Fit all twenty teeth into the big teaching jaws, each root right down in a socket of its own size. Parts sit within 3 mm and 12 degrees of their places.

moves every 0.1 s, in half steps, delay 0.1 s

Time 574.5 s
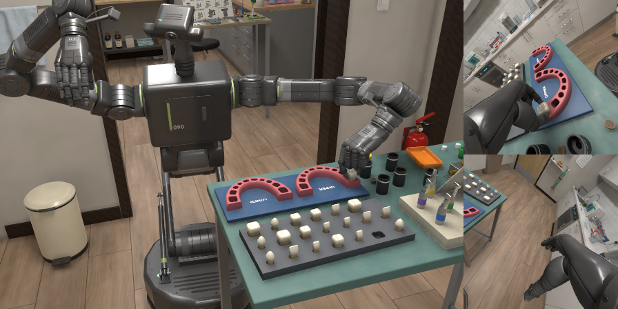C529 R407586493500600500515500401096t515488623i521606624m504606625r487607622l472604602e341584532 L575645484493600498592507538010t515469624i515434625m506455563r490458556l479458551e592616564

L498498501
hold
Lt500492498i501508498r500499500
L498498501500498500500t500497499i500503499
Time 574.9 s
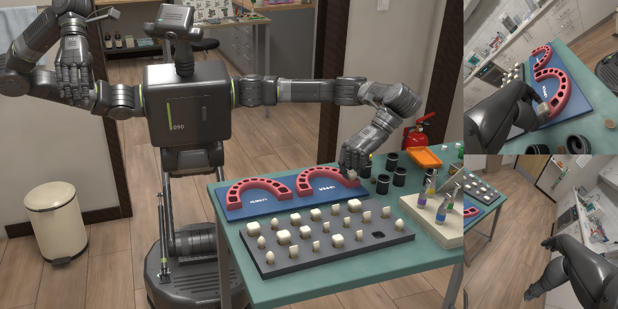C529 R407586493500600500515500401096t515488623i521606624m504606625r487607622l472604602e341584532 L575645484493600498592507538010t515469624i515434625m506455563r490458556l479458551e592616564

Lt500501500i500499500r500501500
Lt500501500i500499500r500501500
L500496503t500502500i500498500
L500488503t500502500i500498500
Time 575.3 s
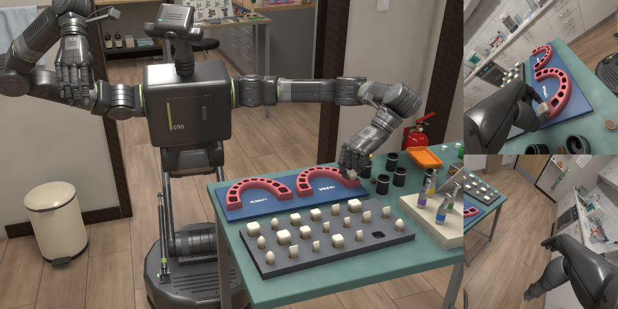C529 R407586493500600500515500401096t515488623i521606624m504606625r487607622l472604602e341584532 L575645484493600498592507539012t515471624i515432625m506455563r490459556l479458551e592616564

L498480501500498500500t500508500i500494500m500501502r500500501l500501501
L496468498499494498500m500501506r500501502l501502503
L495460494499488498500t500506500i500497500m500502507r500501506l500502505
L490460478500470500500m500501507r500501505
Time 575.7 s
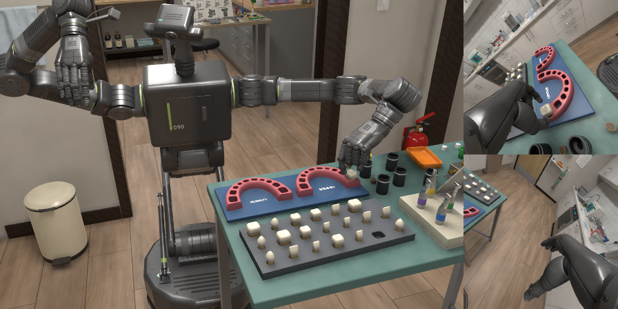C529 R407586493500600500515500401096t515488623i521606624m504606625r487607622l472604602e341584532 L575640484494600498591506542021t515478624i515427625m506456566r490459558l479460553e592615564

L482468455502452499500m500500506
L468480425500438497500r500500502l500500502
L458490400500434497500r500500502e483480460
L452496387500432497500r500500502l501500502e474474439
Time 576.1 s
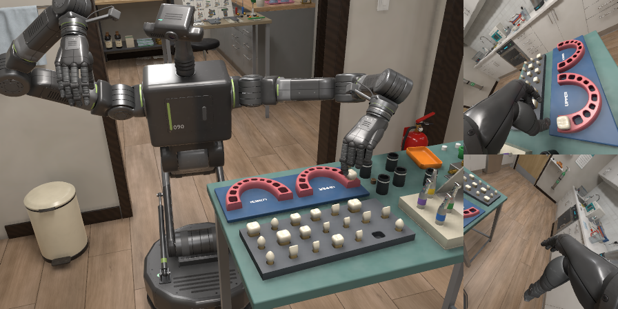C529 R407586493500600500515500401096t515488623i521606624m504606625r487607622l472604602e341584532 L571635472496600497570505571023t514479624i515427625m506457573r490460563l478461557e591613562

L454496386503430497500r500500502e465472431
L455498387503430497500m500500501r500500502l500500502e454470421
L454496386500430497500l500500501e443468417
L454496386500432497500l500500501e427468410
